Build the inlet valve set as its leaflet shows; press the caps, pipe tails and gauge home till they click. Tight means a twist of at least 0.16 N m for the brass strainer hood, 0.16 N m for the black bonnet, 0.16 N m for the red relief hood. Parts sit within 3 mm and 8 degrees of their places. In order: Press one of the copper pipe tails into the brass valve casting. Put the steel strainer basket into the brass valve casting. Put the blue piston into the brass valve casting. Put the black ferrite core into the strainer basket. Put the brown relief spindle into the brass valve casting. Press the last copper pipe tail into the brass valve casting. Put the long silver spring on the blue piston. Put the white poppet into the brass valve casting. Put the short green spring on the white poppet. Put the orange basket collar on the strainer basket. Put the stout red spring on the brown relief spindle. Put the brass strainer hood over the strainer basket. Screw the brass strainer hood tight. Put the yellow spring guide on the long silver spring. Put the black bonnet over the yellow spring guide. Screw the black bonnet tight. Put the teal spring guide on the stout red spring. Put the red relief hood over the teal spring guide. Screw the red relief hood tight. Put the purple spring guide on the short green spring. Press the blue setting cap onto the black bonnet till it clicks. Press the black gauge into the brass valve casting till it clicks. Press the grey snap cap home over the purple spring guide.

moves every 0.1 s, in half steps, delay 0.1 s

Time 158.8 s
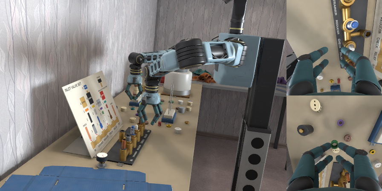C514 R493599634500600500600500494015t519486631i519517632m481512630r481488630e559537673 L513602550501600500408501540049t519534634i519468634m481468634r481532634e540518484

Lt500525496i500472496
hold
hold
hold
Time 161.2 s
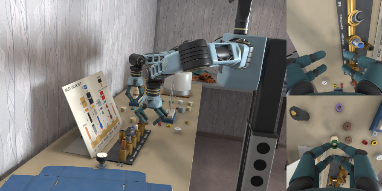C514 R494599615500600500600500494014t519485631i519516631m481510629r481489629e561537653 L514602530501600500408501539037t519527611i519474611m481474611r481527611e542518464

B482558499
Rm500502501r500498501 B481560499
Rm500501500 B481561499
Ri500495498r500501500 B482561499
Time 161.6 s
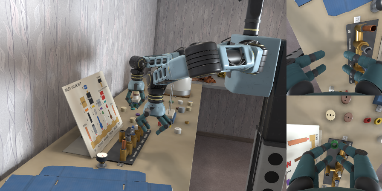C514 R496599589500600500600500494015t519485631i519517632m481512630r481487630e563537627 L516602504501600500408501539038t519527611i519473612m481473611r481527611e543518438

Rt500503499m500499500r500501500 B482559499
Ri500494498 B483555499
Rt500504499i500493498m500498499r500502499 B485550499
Ri500494498 B487544499
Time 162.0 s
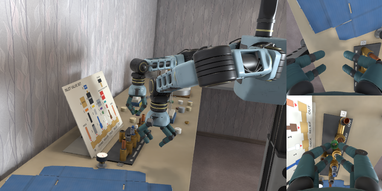C514 R498599564500600500600500493015t519485631i519516631m481512630r481488630e565537602 L517602479501600501408501540038t519527611i519473612m481473611r481527611e544518414

Rr500501500 B489536500
Rt500503499i500495498m500501500r500499500 B491527500
Ri500496499m500502501r500498501 B494518500
Rt500502499 B498509500
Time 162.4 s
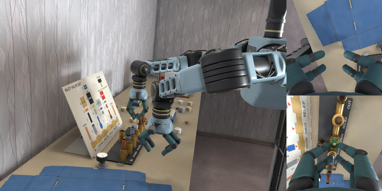C514 R499599551500600500600500493015t519485631i519516631m481511630r481489630e566537589 L518602466501600501408501540038t519527611i519473612m481473611r481527611e545518401

hold
hold
Rt500504499i500494498m500499499r500501499
Ri500492498m500497499r500503499
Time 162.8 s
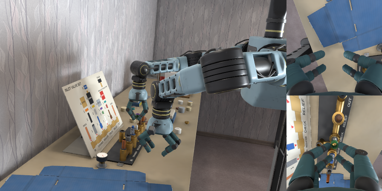C514 R498599551500600500600500493015t519485631i519516632m481512630r481488630e565537589 L518602466501600500408501540038t519527611i519473612m481473611r481527611e545518400

Rt500505499
hold
Rt500504499i500494498m500499500r500500499
Ri500495498m500502500r500498500
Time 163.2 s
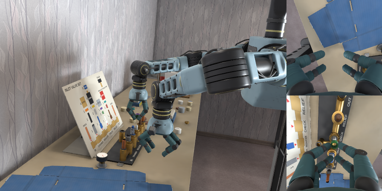C514 R499599550500600500600500493014t519485631i519516632m481510629r481490629e565537589 L518602465501600500408501540038t519527611i519473612m481473611r481527611e545518400

Rt500503499m500502501
Rt500502499i500496498m500503501r500497501
Ri500496499
Rr500498501
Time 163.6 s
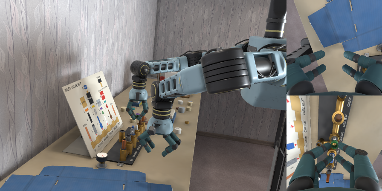C514 R499599551500600500600500493015t519485631i519516631m481512630r481488630e565537589 L518602465501600500408501540038t519527611i519473612m481473611r481527611e545518400

Rt500503499i500495498r500500501
Rt500504498i500492497m500497499r500503499 L502500500
R504502500 L502506480500494500500
R504504498i500493498 L504514454500488500500
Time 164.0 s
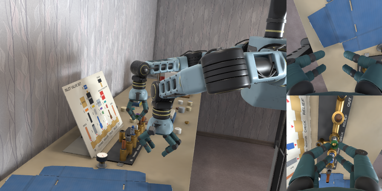C514 R499599551500600500600500493014t519485631i519516631m481511630r481489630e565537589 L518602465501600500408501539038t519527611i519473612m481473611r481527611e545518400

R504508496t500506498i500491497m500497499r500503499 L504526416500478500500
R504508494t500508497i500487495m500494497r500507497 L505536382500470502500
R504510494502500502500t500509497i500486495m500493497r500507497 L505544360498464502500
R504510494m500495498r500505498 L507550348498462502500
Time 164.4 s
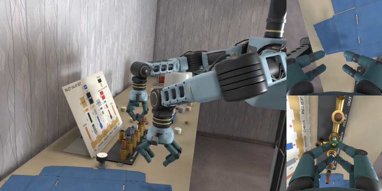C514 R499601550500600500600500493013t519486630i519516631m481507628r481493628e565538588 L518607449501600501403500526038t519527611i519473612m481473611r481527611e555520390

R504510496t500508498i500488496m500497499r500502499 L507552344498460500500
R502508498t500507498i500489496m500499500r500501500 L507554342498460500500
R502508500t500506498i500490497m500499500r500500501 L507554348498460500500
Rt500504499i500492498m500502501r500498501 L507554356498462502500
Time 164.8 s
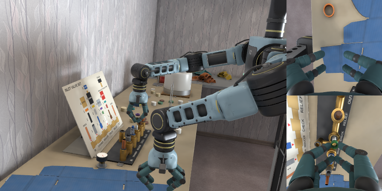C514 R499602549499600501600501493013t519486631i519516631m481507628r481493628e565538587 L519616425501600501400501505038t519527611i519473612m481473611r481527611e569522382

R502506500t500503499i500493498m500503501r500497501 L507550380498470502500
Ri500494498m500504501r500497501 L507544408498478502500
R504504502t500502499i500495498m500504501r500496501 L504536442498486502500
R504504502 L502528470
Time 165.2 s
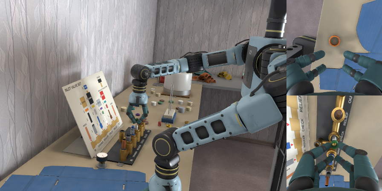C514 R499603549499600501600501493014t519485631i519516632m481510629r481490629e565539587 L519624409500600501400500490038t519527611i519473612m481473611r481527611e574523380

Ri500496499m500503501r500497501 L502518488498496500500
Rt500504499i500494498m500499500r500501500 L502510498
Rt500507498i500489496m500495498r500505498
Rt500508497i500488495m500493497r500507497
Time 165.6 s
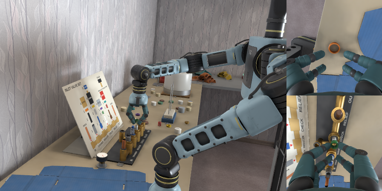C514 R499604549499600501600501493014t519486631i519516631m481511630r481489630e565539587 L519626407500600500401500489038t519527611i519473612m481473611r481527611e573523380

Rt500506498i500490496m500496498r500505498
Rt500505498i500492497m500500501r500501500
R502500502t500504499i500493498m500502501r500498501
Rt500503499i500494498m500503501r500497501
Rr500497501
Rt500503499i500495499m500503501r500497501
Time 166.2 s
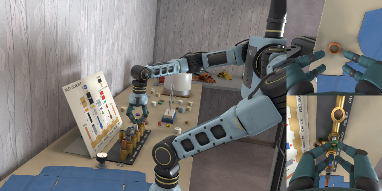C514 R499604549499600501600501493014t519485631i519516631m481510629r481491629e565539587 L519626407500600500401500489038t519527611i519473612m481473611r481527611e573523380

hold
Rt500504499i500494498m500500501r500499500
Ri500493498m500499500
hold
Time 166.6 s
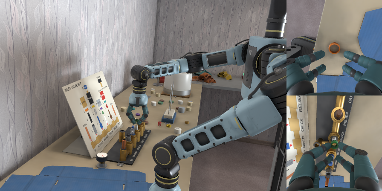C514 R499604549499600501600501493014t519486631i519516632m481511630r481489629e565539587 L519626407500600500401500489038t519527611i519473612m481473611r481527611e573523380

Rt500503499i500494498m500501500
Rt500502499i500495498r500499500
Ri500496499m500502501r500498501
R502500502
R502504502502500498500t500505499i500493498m500498499r500502500
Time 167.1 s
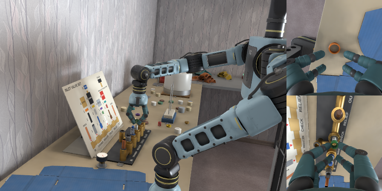C514 R499604549499600501600501493015t519485631i519516632m481512630r481488630e565539587 L519626407500600500401500489038t519527611i519473612m481473611r481527611e573523380

R502506504t500506498i500490497m500495498r500505499
R500508504502500496500m500496498
R500508504t500504499i500493498m500499500r500501500
R502508502t500503499i500494498m500502500r500498500
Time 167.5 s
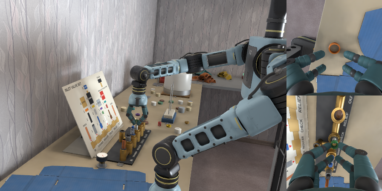C514 R499605549501600502600499493014t519486631i519516632m481509629r481492629e565539586 L519626407500600500401500489038t519527611i519473612m481473611r481527611e573523380

R502508502i500495498m500503501r500497501
R502508502t500502499m500503501r500497501
R502510502i500496499r500497501
R504512502m500502501
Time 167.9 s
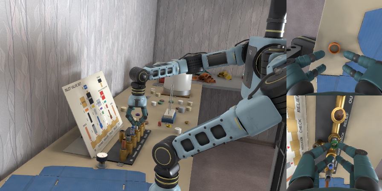C514 R499606549501600502600499493015t519485631i519516632m481511630r481489630e565540585 L519626407500600500401500489038t519527611i519473612m481473611r481527611e573523380

R504514500t500503499i500495498m500501500r500499500
R504514500t500504499i500493497m500499499r500502499
R502514500i500492497m500497499r500503499
R502514502t500506498i500491497m500496498r500504498
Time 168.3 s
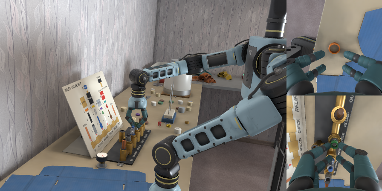C514 R499609549501600502600499493014t519485631i519516631m481512630r481488630e565541584 L519626407500600500401500489038t519527611i519473612m481473611r481527611e573523380

R502514502t500507498i500490497m500496499r500504499
R504514502t500506498i500491497
R504512502t500505498i500492497m500499500r500501500
R502510502t500504499i500493498m500502501r500498501
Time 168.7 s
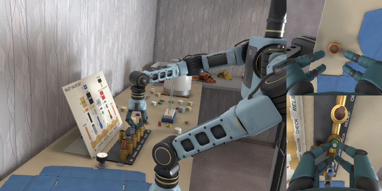C514 R499611549501600502600499493014t519486631i519516631m481508629r481492629e565541584 L519626407500600500401500489038t519527611i519473612m481473611r481527611e573523380

R502506500t500503499i500494498m500503501r500497501
Ri500495499m500504501r500496501
Rt500502499i500496499
Rm500503501r500497501
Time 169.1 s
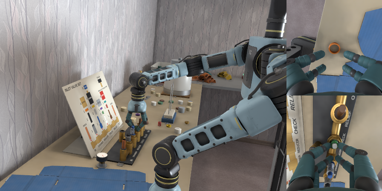C514 R499612549501600502600499493015t519485631i519516632m481511629r481489630e565542583 L519626407500600500401500489038t519527611i519473612m481473611r481527611e573523380

Rm500501501
Rt500504499i500492498m500498500r500502500
Rt500507498i500488496m500494498r500506498 L502500502
Ri500489496 L502512502
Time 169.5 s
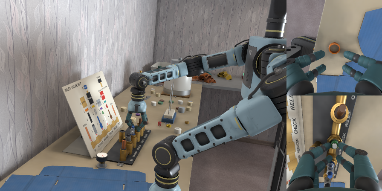C514 R499612549501600502600499493014t519485631i519516632m481511630r481488630e565542583 L519626407500600500401500489038t519527611i519473612m481473611r481527611e573523380

Rt500506498i500492497m500498499r500503499 L502526502
Rt500504499i500493498m500502501r500499501 L502534502
Rt500503499i500494498m500503501r500497501 L500536504500500502500
Ri500495498m500504501r500496501 L502530502
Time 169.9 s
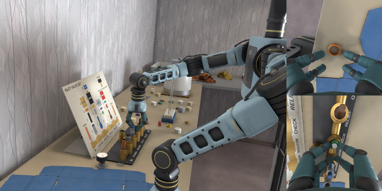C514 R499612549501600502600499493014t519485631i519516632m481509629r481492629e565542583 L519630407500600500401500489038t519527611i519473612m481473611r481527611e570524382

Ri500496499 L502524502
Rt500502500r500497501
Ri500496499m500502501
L502504502
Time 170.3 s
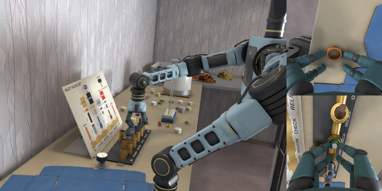C514 R499612549501600502600499493015t519485631i519516632m481512630r481488630e565542583 L519634407500600500401500489037t519527611i519473611m481473611r481527611e568525383

Rr500499500
Ri500497499r500499500 Lm500499501
Lt500501501i500499501
Rt500502499 Lr500501501
Rm500501500 Lm500498501
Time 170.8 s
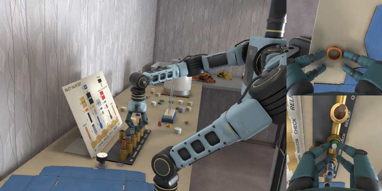C514 R499612549501600502600499493015t519485632i519516632m481513631r481487630e565542583 L519634407500600500401500489037t519527611i519473611m481474611r481527611e568525383

hold
hold
R502498502500498500500i500498499 Lt500497498i500503498m500503498r500497498
Rt500501500i500499500 L502502502
Rt500498500i500502500m500501500r500498500
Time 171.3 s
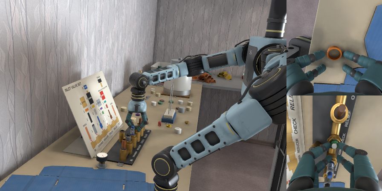C514 R499612549501600502600499494015t519485631i519517632m481514631r481487630e565542583 L519634407500600500401500489035t519526610i519474610m481474610r481526611e568525383

R502496502500500500500t500496500i500504500m500504500r500496500 Lt500497499i500504499m500504499r500496499
R504484502t500491499i500508499m500508500r500491500 Lt500495500i500505500m500505500r500495500
R504470504m500508500 Lt500495500i500505500m500505500r500495500
R508458510t500495500i500504499r500493500 Lt500501500i500499500m500505500r500495500
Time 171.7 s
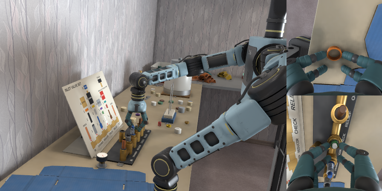C514 R499611549501600502600499494026t519479631i519522632m481518631r481482631e565541584 L519634407500600500401500489028t519522609i519478609m481479609r481522609e568525383

R512452518m500504500 Lt500501500i500499500m500505500r500495500
R520448532500498500500 Lm500505500r500495500
R528446546498496500500 L502494502m500505500r500495500
R536452560498494500500i500499500 L500474508m500505500r500495500
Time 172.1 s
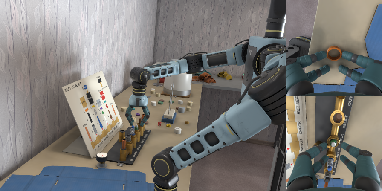C514 R500604552501600502600499494032t519476631i519524631m481523631r481477631e567538590 L519634407500600500401500489029t519522609i519477609m481484609r481516609e568525383

R542462570498494500500 L498450522500502500500m500505500r500495500
R546474576500494498500 L490434558500508500500m500505500r500495500
R548482582500494500500 L481428594500512500500m500505500r500495500
R548492584500492500500 L473434628500516500500m500505500r500495500
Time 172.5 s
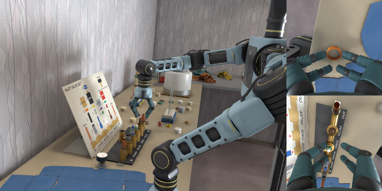C514 R506598563501600502600499498031t519476631i519523631m481524631r481476631e573536602 L518627412500600500400500491030t519523610i519477609m481490609r481511609e569524382

R548500586498492500500 L469442646500520500500m500505500r500495500
R550506586498492498500 L467452656500520500500t500498499i500502499m500500499r500499499
R550508584500492498500 L467460660500520500500t500497498i500504498m500501498r500498498
R550510584500492500500 L469466660500520500500
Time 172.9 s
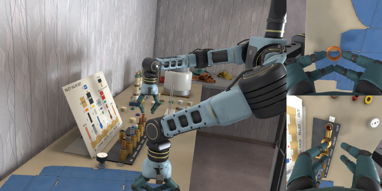C514 R513598576500600501600500502031t519476631i519523631m481524631r481476631e583535611 L513619434500600500400500501029t519522609i519477609m481493609r481507609e558524389

R550512584500494500500 L467468662502522500500t500497499i500505498m500503498
R550518584500494500500 L467468662502522500500m500502499e405500599
R548522582498494500500 L467468662502520500500
R548526580500492500500 L467468662500520500500
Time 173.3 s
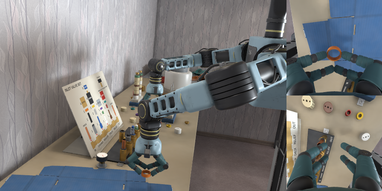C514 R521600589500600501600500506031t519476631i519523631m481524631r481476631e593534618 L507614459500600500401500512026t519521609i519478609m481493608r481507608e543525403

R546528578500492500500 L467470662500520500500
R542536570500494500500 L469470662502522500500
R536542560500496500500 L467470662502522502500
R532548550500496500500 L467470662502520502500
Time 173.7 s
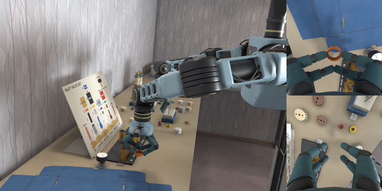C514 R527605601500600500600500509031t519476631i519523631m481524631r481476631e600534622 L502609484501600499403501523026t519521609i519478609m481493608r481507608e532526424

R526548542500496500500 L467472660502520502500
R520544530 L469476654502520502500
R514538518 L471482644502518502500
R510530508 L477492618502516502500
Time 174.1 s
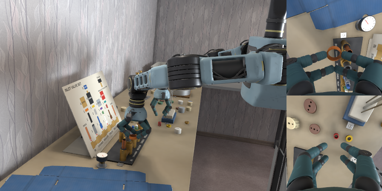C514 R531613608500600500599500511031t519476631i519523631m481524631r481476631e603536622 L496605509501600499406501534026t519521609i519478609m481493608r481507608e529528447

R504524502 L484500588502512502500
R504518500 L490510554
R502514498 L492514526
R502508498 L496512510
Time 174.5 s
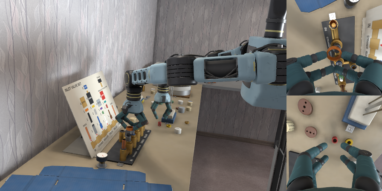C514 R532617609500600500599500512031t519476631i519523631m481524631r481476631e603537622 L493605524501600500408501539026t519521609i519478609m481493608r481507608e531530460

hold
hold
R502500498
L502500496
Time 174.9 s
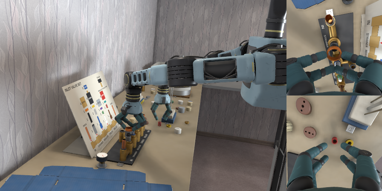C514 R532618609500600500599500511031t519476631i519523631m481524631r481476631e603537622 L493607525500600500408500540026t519521609i519478609m481493608r481507608e532531461

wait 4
R500498496 L502498494
R500496494
hold
hold
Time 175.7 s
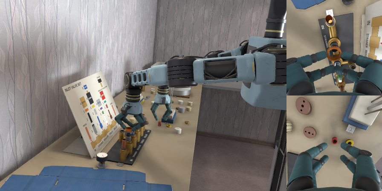C514 R532618609500600500599500511031t519476631i519523631m481524631r481476631e603537622 L493607524500600500408500539026t519521609i519478609m481493608r481507608e532530461

hold
R502498498
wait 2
R504516498
R504534498
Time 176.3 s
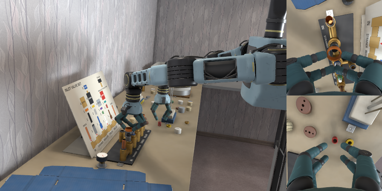C514 R532618608500600500599500511031t519476631i519523631m481524631r481476631e603537622 L493607524500600500408500540026t519521609i519478609m481493608r481507608e531530461

R506544498
R504542498
R504534498
R504524498
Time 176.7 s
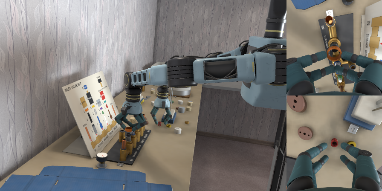C514 R532625608500600500599500511031t519476631i519523631m481524631r481476631e602540621 L493607524500600500408500540026t519521609i519478609m481493608r481507608e531530461

hold
hold
R502502498
hold
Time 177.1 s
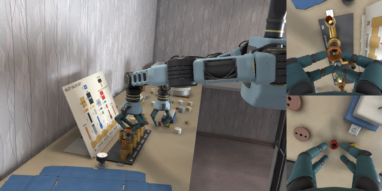C514 R532627608500600500599500511031t519476631i519523631m481524631r481476631e602541620 L493607524500600500408500540026t519521609i519478609m481493608r481507608e531530461

hold
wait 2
Rt500505500i500495500m500496500r500509500 L502500496
R500498498 L502502496500502500500
Rt500505500m500496500r500504500
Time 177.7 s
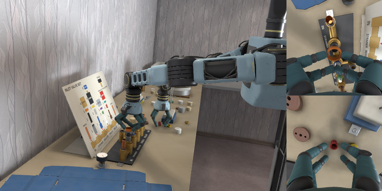C514 R532627608500600500599500511027t519478631i519521631m481522631r481480631e602541620 L493607524500600500408500540026t519521609i519478609m481493608r481507608e531531461

Rt500505500i500495500m500496500r500504500
Rt500505500i500496500m500496500 L502500498
Ri500496500m500496500
Rt500505498i500493498m500494498r500506498
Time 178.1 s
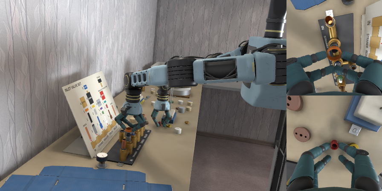C514 R532627608500600500599500511017t519484631i519517631m481518631r481485631e601541620 L493607524500600500408500540026t519521609i519478609m481493608r481507608e532531461

Rt500514493i500478490m500480491r500520490
Rt500522488i500467480m500469482r500531481
R502494496t500518491i500471484m500477487r500523487
R500470494t500516493i500473486m500484492r500515492
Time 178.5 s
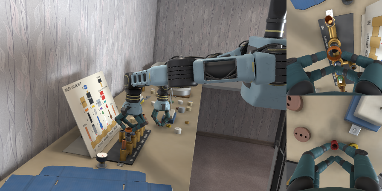C514 R532627608500600500599500511012t519487629i519515631m481506627r481496626e601541620 L493607524500600500408500540026t519521609i519478609m481493608r481507608e532531461

R494440488t500515494i500474487m500486493r500514493
R478406468500504500500r500513493
R458386444500506500500t500514494i500476488m500487493r500513493
R438384416500510500500t500513495i500477490m500489495r500511495
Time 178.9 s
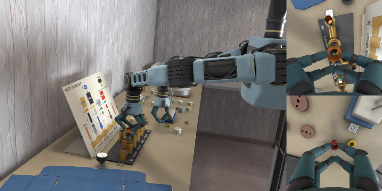C514 R530618606500600500599500510012t519487630i519515631m481507627r481496627e601538621 L493607524500600500408500540026t519521609i519478609m481493608r481507608e532531461

R423394394500512500500t500512496i500479491m500491496r500509496e418482466
R415410378500514500500t500511496i500480491r500508496
R413424368500516500500t500511496i500482492m500493497r500507497
R415438364500516500500t500509497i500484494m500495498r500505498
